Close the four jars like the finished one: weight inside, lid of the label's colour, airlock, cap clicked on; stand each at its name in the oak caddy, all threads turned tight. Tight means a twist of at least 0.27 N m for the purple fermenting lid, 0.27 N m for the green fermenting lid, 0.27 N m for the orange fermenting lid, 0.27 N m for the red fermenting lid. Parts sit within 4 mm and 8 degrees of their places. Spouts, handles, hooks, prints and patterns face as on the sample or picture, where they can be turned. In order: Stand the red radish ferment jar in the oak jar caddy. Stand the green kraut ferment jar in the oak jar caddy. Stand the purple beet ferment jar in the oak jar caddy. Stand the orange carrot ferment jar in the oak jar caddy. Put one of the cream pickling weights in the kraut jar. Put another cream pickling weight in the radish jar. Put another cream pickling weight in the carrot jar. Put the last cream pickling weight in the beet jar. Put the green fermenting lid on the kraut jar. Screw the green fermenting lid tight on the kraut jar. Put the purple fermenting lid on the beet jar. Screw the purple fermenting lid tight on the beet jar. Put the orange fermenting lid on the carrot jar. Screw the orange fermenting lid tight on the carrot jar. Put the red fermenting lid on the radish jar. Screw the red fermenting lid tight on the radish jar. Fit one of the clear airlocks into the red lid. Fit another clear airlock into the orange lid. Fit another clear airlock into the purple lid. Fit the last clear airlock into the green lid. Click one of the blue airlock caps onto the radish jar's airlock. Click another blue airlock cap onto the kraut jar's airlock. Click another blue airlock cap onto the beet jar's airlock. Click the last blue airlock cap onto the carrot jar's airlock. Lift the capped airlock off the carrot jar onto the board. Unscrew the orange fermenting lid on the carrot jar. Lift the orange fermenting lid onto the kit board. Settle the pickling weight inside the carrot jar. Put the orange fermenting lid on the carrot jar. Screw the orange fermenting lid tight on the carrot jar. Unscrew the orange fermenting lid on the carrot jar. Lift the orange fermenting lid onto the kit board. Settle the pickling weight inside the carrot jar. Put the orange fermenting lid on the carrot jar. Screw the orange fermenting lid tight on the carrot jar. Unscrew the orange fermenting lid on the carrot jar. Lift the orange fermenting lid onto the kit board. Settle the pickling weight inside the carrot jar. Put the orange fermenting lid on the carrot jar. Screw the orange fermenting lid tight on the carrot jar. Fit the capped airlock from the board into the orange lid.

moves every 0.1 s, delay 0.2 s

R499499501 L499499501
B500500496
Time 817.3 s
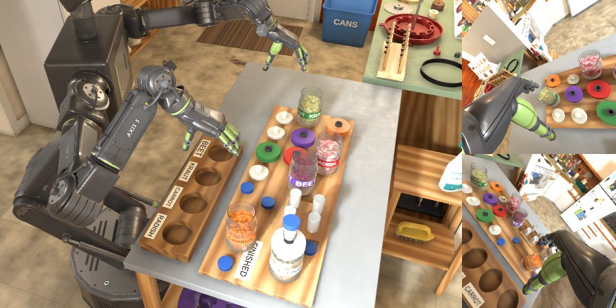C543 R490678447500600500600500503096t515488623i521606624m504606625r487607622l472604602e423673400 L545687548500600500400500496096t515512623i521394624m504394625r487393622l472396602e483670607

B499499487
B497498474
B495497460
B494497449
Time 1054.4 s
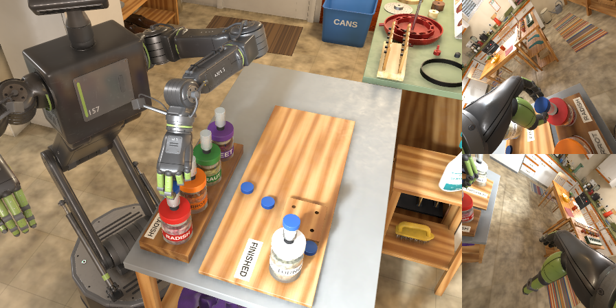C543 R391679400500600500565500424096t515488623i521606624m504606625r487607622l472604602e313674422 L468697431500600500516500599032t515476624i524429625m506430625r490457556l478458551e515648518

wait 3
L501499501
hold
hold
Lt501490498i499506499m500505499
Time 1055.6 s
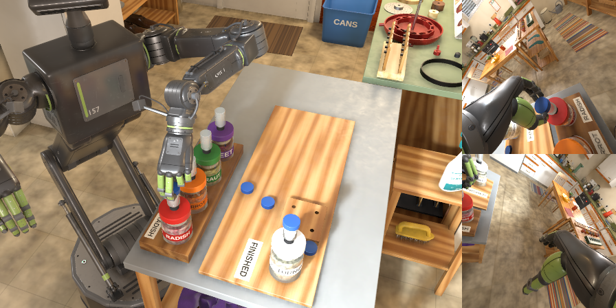C543 R391679400500600500565500424096t515488623i521606624m504606625r487607622l472604602e313674422 L468697431500600500516500599034t515478624i524428625m506429625r490457556l478458551e515648518

Li500496500l501503503
Lr500502507l500501504
L500498502t500501500r500500504l500501503
L500493502r500500502
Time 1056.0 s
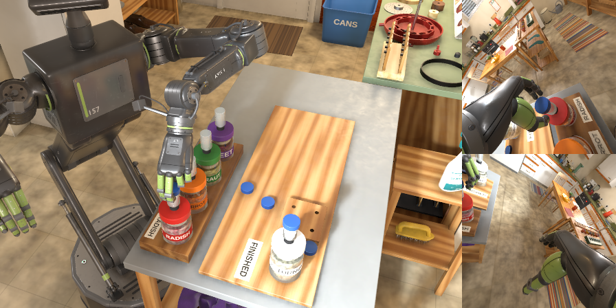C543 R391679400500600500565500424096t515488623i521606624m504606625r487607622l472604602e313674422 L468697431500600500516500599047t515484624i524421625m506422625r490458559l479460553e515648518

L500487502r500500502l501500502
L500485501r500500502l501500502
L500487502r500500502
L501491509r500500502l500500502
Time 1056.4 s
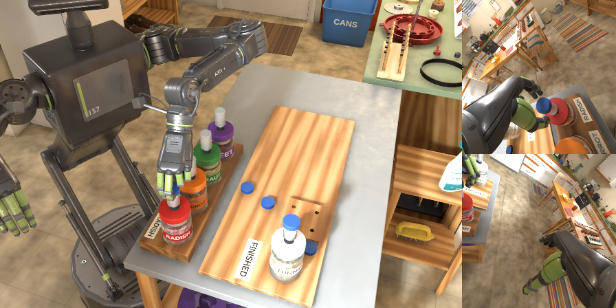C543 R391679400500600500565500424096t515488623i521606624m504606625r487607622l472604602e313674422 L468694431500600500516500599049t515485624i524421625m506421625r490459563l478461557e515646519

L502495516
L503499519r500501501l500500502
L502502518r500501501
L501505512
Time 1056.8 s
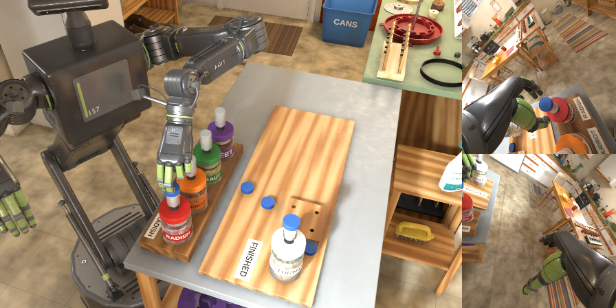C543 R391679400500600500565500424096t515488623i521606624m504606625r487607622l472604602e313674422 L469691434500600500516500599049t515485624i524421625m506421625r490459565l478461559e516645521

L501508505
L500510502
L500510502
L501511503
